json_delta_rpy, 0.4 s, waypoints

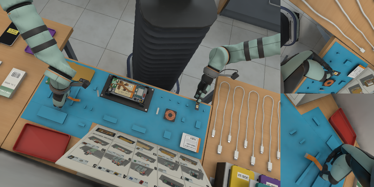R 383 -474 21, -43 -3 -90, 79 -50 -36, 3, tips 15 29 90, 15 51 91, 5 37 62. L 431 64 40, 86 -51 -6, 9 4 99, 0, tips 14 -35 104, 15 -44 105, 5 -38 52. Base. Camera 647 -244 724, -36 10 -93, 7 99 8

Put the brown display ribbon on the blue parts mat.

{"right": {"position": {"x": -3.9, "y": 19.2, "z": 19.8}, "rotation": {"roll": 3.0, "pitch": -8.6, "yaw": 2.6}, "grip": 0.00, "thumb": {"thumb_x": 0.0, "thumb_y": 2.4, "thumb_z": -0.5}, "index": {"index_x": 0.3, "index_y": -3.2, "index_z": -0.4}, "middle": {"middle_x": 0.0, "middle_y": 0.0, "middle_z": -0.8}}, "left": {"position": {"x": -0.3, "y": -0.1, "z": 0.5}, "rotation": {"roll": -0.2, "pitch": 0.3, "yaw": 0.0}, "thumb": {"thumb_x": 1.5, "thumb_y": -8.0, "thumb_z": -2.8}, "index": {"index_x": 1.1, "index_y": 9.8, "index_z": -3.9}, "middle": {"middle_x": 0.0, "middle_y": 0.0, "middle_z": -0.1}}}
